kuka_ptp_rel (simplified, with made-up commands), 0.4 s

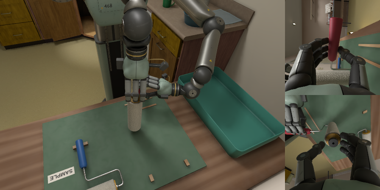R joints 131 9 -134 94 -52 36 -168, 567 -83 245, 4 -3 -100, 94 -34 5, 41, tips 0 -30 145, 23 28 146, 0 29 147, -23 28 146. L joints 59 35 -85 80 -43 62 26, 443 -20 126, -45 -89 -5, 3 4 -100, 21, tips 0 22 144, 23 -17 146, 0 -17 146, -23 -17 146. Torso joints 784. Base. Camera 949 -224 677, -62 27 -74, 37 93 3

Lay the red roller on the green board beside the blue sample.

R: PTP_REL {A1 -0.22, A2 0.08, A3 0.16, A4 0.48, A5 0.10, A6 -0.52, A7 0.41}
R: GRIP(23.0)
R: SET_thumb({thumb_x 0.0, thumb_y 11.0, thumb_z -0.4})
R: SET_index({index_x 0.0, index_y -10.7, index_z -0.1})
R: SET_middle({middle_x 0.0, middle_y -10.7, middle_z 0.7})
R: SET_ring({ring_x 0.0, ring_y -10.4, ring_z 0.1})
L: GRIP(6.2)
